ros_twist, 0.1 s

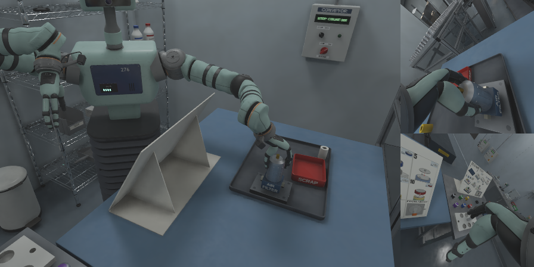R 473 -120 1133, 0 0 -100, 100 0 0, 81, tips 13 -10 103, 18 89 104, 3 89 105. L 556 499 958, 0 -1 -100, -3 -100 1, 43, tips 13 -10 105, 20 -67 105, 5 -66 105. Base. Camera 1164 126 1454, -85 17 -50, 19 98 2

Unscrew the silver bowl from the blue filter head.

right_twist: {linear: {x: 0.000, y: 0.000, z: 0.000}, angular: {x: 0.00, y: 0.00, z: 0.00}}
right_gripper: {position: 0.081}
right_thumb: {thumb_x: 0.000, thumb_y: 0.000, thumb_z: 0.000}
right_index: {index_x: 0.000, index_y: 0.000, index_z: 0.000}
right_middle: {middle_x: 0.000, middle_y: 0.000, middle_z: 0.000}
left_twist: {linear: {x: 0.001, y: 0.003, z: 0.006}, angular: {x: 0.01, y: -0.02, z: 0.43}}
left_gripper: {position: 0.044}
left_thumb: {thumb_x: 0.002, thumb_y: 0.033, thumb_z: 0.000}
left_index: {index_x: 0.000, index_y: -0.021, index_z: 0.000}
left_middle: {middle_x: 0.000, middle_y: -0.022, middle_z: 0.000}
cmd_vel: {linear: {x: 0.000, y: 0.000}, angular: {z: 0.00}}
